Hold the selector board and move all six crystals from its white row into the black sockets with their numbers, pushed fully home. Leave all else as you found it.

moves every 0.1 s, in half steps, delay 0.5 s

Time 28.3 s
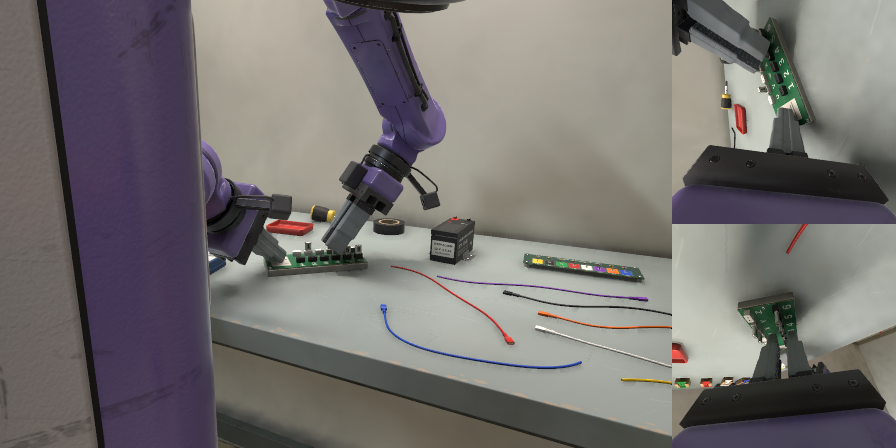C514 R497546419445582484527500404015e494452370 L477552416540564566466577445000e392496330

R506534521
R504532509
R502526506
hold
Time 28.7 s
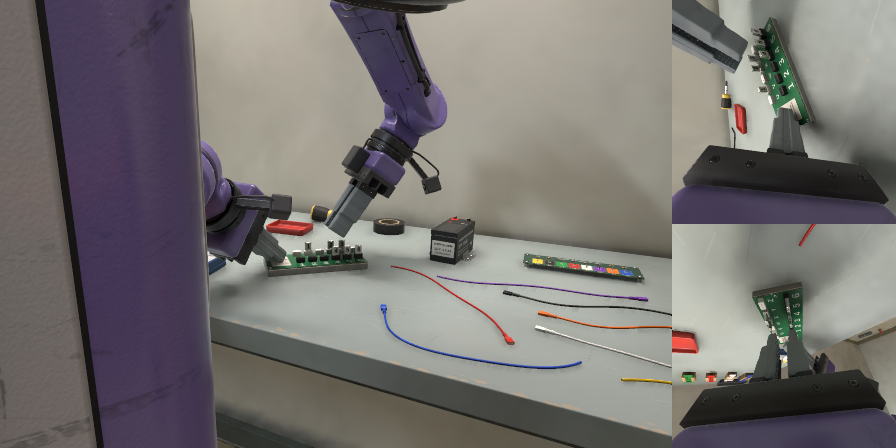C514 R498543425445582484527499404015e497455371 L477552416540564566466577445000e392496330

hold
hold
R502506506500500500485
hold
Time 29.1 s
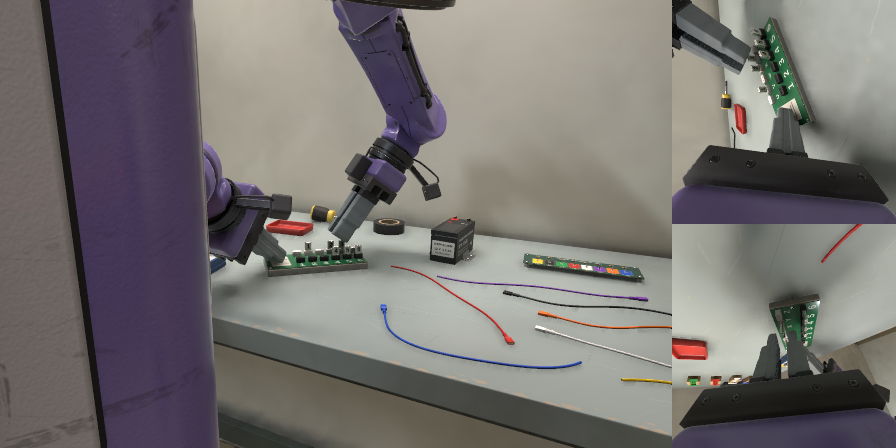C514 R499548427445582484527499404015e498460372 L477552416540564566466577445000e392496330

R500506506
hold
hold
hold
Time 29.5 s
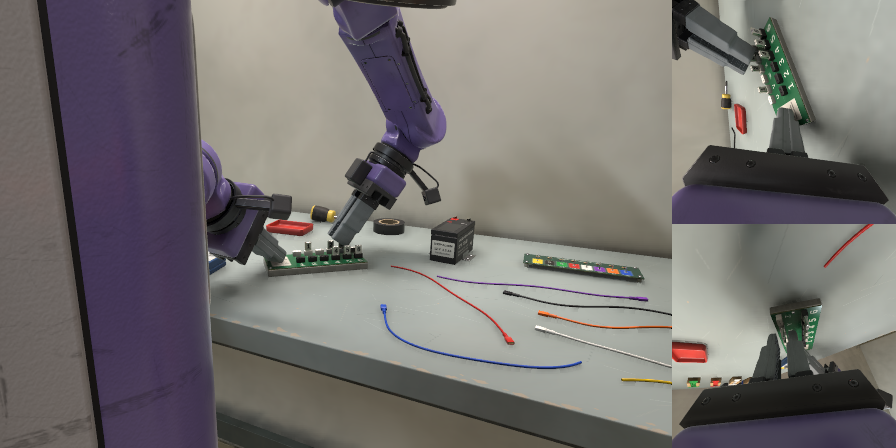C514 R499548427445582484527500404009e498460372 L477552416540564566466577445000e392496330

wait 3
R499506507
hold
hold
R499498507 L500538500
R499490507
R499476507
R497464503
R488458486
R476460467
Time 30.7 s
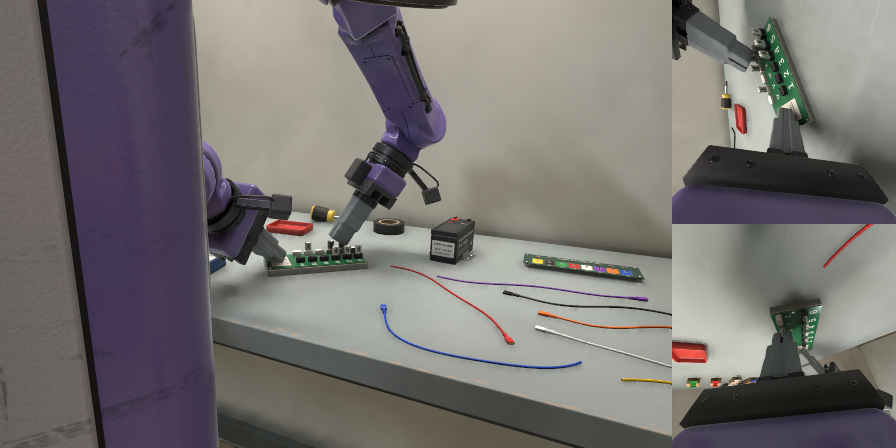C514 R499548427445582484527500404003e498460372 L477552416539564566466577445000e392496330

R469472456
R469490456
R481504473
R492508490
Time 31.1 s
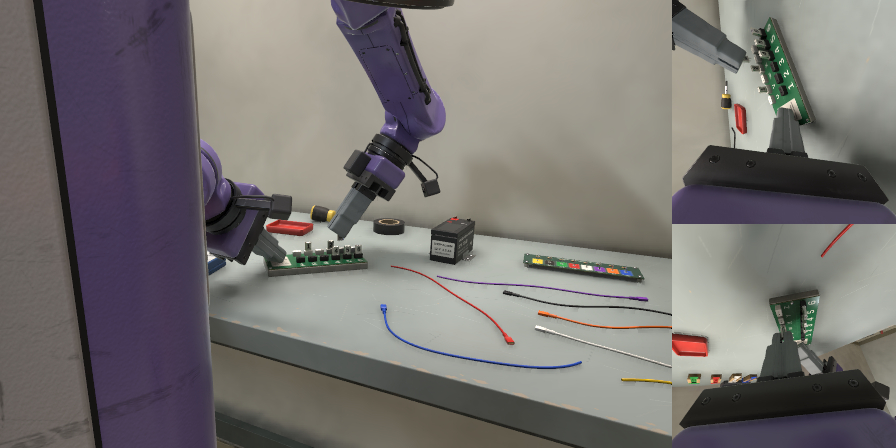C514 R498542426445582485527500404003e496455371 L477552416539564566466577445000e393496330

R501508502498500501500
hold
hold
R503526507
